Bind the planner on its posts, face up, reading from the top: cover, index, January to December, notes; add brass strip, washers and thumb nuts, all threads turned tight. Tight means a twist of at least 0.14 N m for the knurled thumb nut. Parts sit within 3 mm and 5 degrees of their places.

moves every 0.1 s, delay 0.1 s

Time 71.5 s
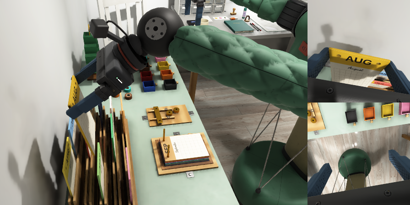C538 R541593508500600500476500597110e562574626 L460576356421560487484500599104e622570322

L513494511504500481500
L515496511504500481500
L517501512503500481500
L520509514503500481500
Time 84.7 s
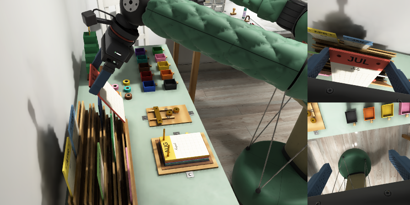C538 R541593508500600500476500597110e562574626 L464588388447584491484500599104e606564337

L529526505504500481500
L533532505503500481500
L536537506503500481500
L537539506503500481500
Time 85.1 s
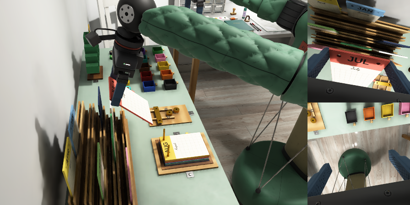C538 R541593508500600500476500597110e562574626 L476601390472596495484500599104e605566338

L538539506503500481500
L538538506503500481500e495516500
L538538506504500481500
L538538506504499481500
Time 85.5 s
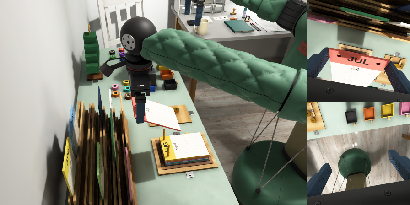C538 R541593508500600500476500597110e562574626 L492617393500600500485500599104e605572335

L538539506503499481500
L537537507503500482500
L534537506503500482500
L525535504503500484500e491521505
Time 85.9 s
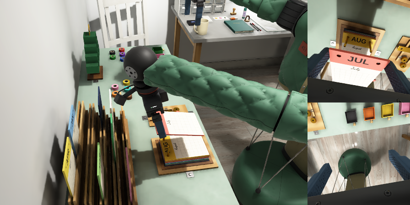C538 R541593508500600500476500597110e562574626 L508634396527596504484500599104e605580333

L515530502502500488500
L508522502501500493500
L503512501501500497500
hold
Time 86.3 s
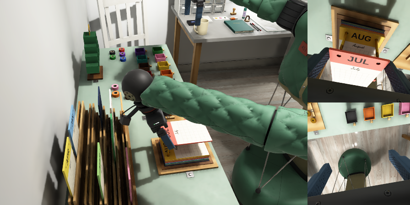C538 R541593508500600500476500597110e562574626 L513647397541591507484500599104e603588334

L501499499
hold
hold
L501500500
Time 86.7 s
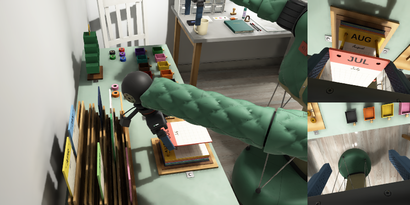C538 R541593508500600500476500597110e562574626 L513647396541591507484500599104e603588334

L502501500
L502502500
L502503500
L502504500500501499500
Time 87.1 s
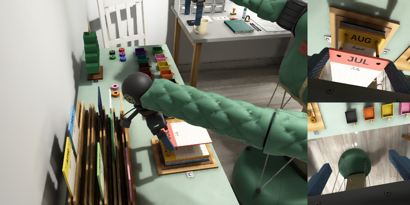C538 R541593508500600500476500597110e562574626 L513648397541591507484500599104e603588334

L501504499
L501503499500500500500
hold
hold
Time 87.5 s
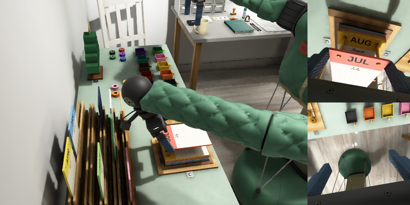C538 R541593508500600500476500597110e562574626 L513650396542590507485500599104e603590334

L501498500
hold
L501501500
L501505500
L501511500
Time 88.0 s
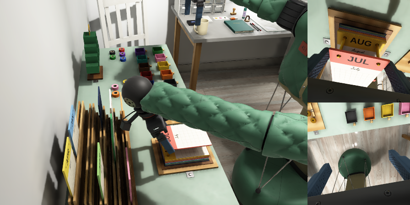C538 R541593508500600500476500597110e562574626 L513651396542591507484500599104e603590334

L501518500
L501519500
L501515500
L501507500
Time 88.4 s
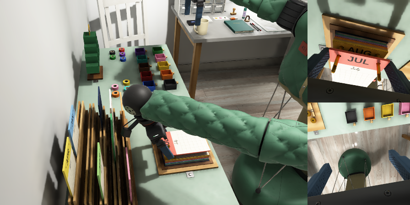C538 R541593508500600500476500597110e562574626 L513658397542590507484500599104e602593334

L501501500
hold
L501499499
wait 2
L501498500500500500510
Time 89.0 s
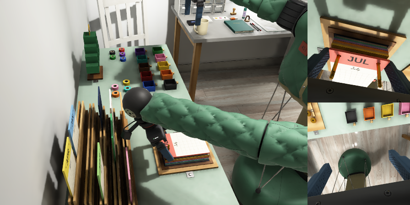C538 R541593508500600500476500597110e562574626 L513660396542591507484500599104e602595334

hold
hold
hold
hold
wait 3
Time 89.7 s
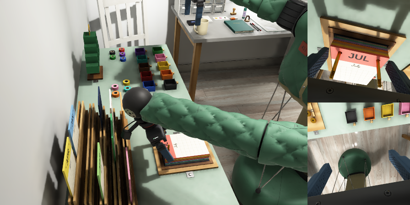C538 R541593508500600500476500597110e562574626 L513660397542590507484500599110e602595334

L501498500
L502493500500500501500
L502485500499500502500e498493503
L501476499498500507500
L500469500498500513500
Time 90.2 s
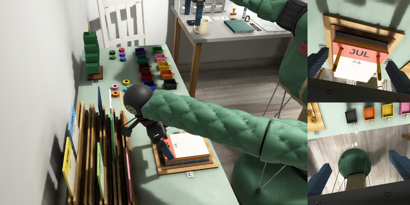C538 R541593508500600500476500597110e562574626 L513656396540592506484501599110e603593334

L500468501498500517500
L498469503497500518500
L493475506497500519500
L489481508497500519500e504491498
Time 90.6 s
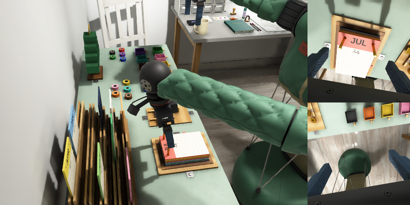C538 R541593508500600500476500597110e562575626 L512643398516599502484500599110e610585328

L486487510497500519500e501494500
L484490511497500519500e499498501
L483493512497500519500e497501502
L482493513497500519500e496501503
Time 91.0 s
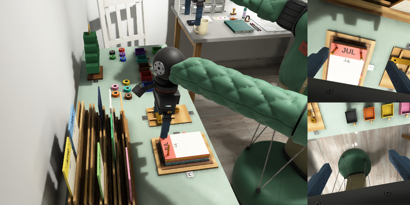C538 R541593508500600500476500597110e562574626 L504638403484599497484500599110e613581326

L483493514497500519500e495501504
L483493514497500519500
L483491513497500519500
L483491513497500519500
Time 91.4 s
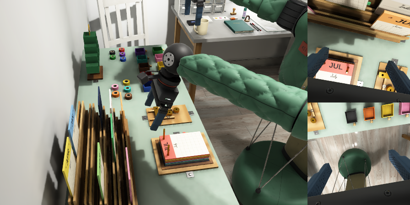C538 R541593508500600500476500597110e562575626 L498636408461592494484500599110e613581326

L483491513497500519500
L483491513497500520500
L483491513497500519500
L484491513496500519500
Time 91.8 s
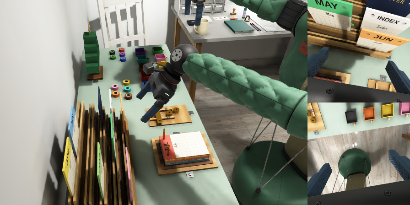C538 R541593508500600500476500597110e562575626 L490632414437577490484500599110e612582327

L484491514496500519500
L484491514497501519500
L485490512497500518500
L488491510497500516500
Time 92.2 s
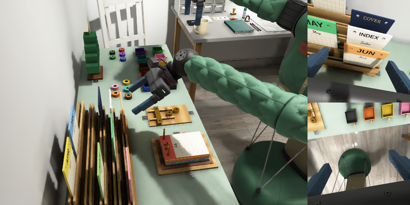C538 R541593508500600500476500597110e562575626 L482629420418556487484500599110e608585330

L492493508498500512500
L496495505499500508500
L499497502
hold
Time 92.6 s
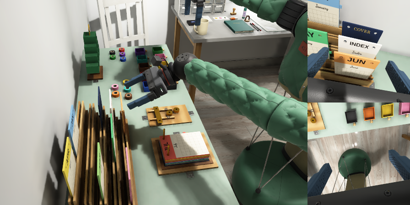C538 R541593508500600500476500597110e562574626 L479627423411543486484500599110e605589332

L501498499
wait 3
L501499499
L501499498
hold
hold
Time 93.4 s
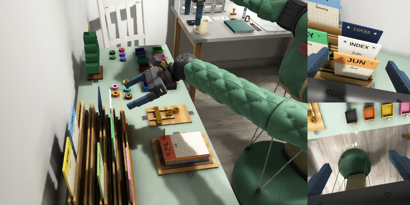C538 R541593508500600500476500597110e562575626 L479627423411543485484500599110e605589332

hold
L499500499
L496503499
L493508498
L490511497e491507508
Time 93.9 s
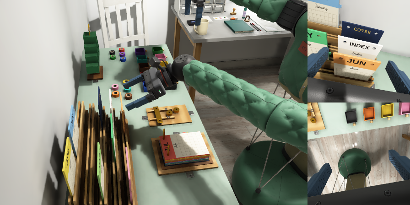C538 R541593508500600500476500597110e562575626 L477628423411543486484500599110e605590332

L491513498
L495513499
L498511499
L499507499
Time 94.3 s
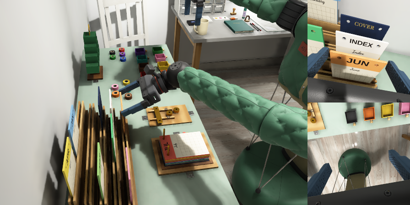C538 R541593508500600500476500597110e562575626 L473634422411543485484500599110e603592334

hold
L501500499
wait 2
L502498500500500500490
hold
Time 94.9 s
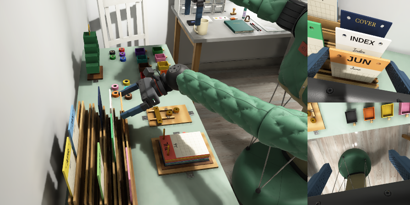C538 R541593508500600500476500597110e562575626 L473636422411543485484500599110e603593334

hold
hold
L501498499
L501493499
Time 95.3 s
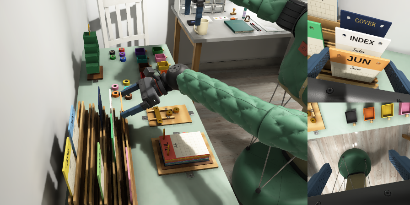C538 R541593508500600500476500597110e562575626 L473636422411543485484500599104e603593334

L501486499
L501479500
L501474500
L501467499
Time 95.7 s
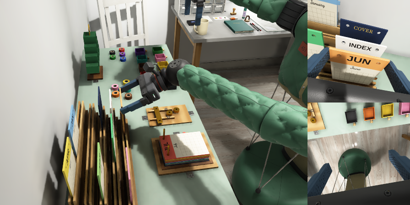C538 R541593508500600500476500597110e562575626 L473630422411543485484500599104e603591334

L502463499
L502455499500500499500
L503451499501500497500e501473504
L505464497502500491500
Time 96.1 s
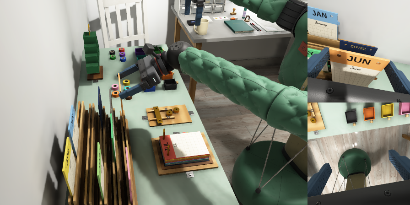C538 R541593508500600500476500597110e562575626 L473614422411544486484500599104e604583334

L508483495503500485500
L509498494503500482500
L509504494503500481500
L509507493504500481500
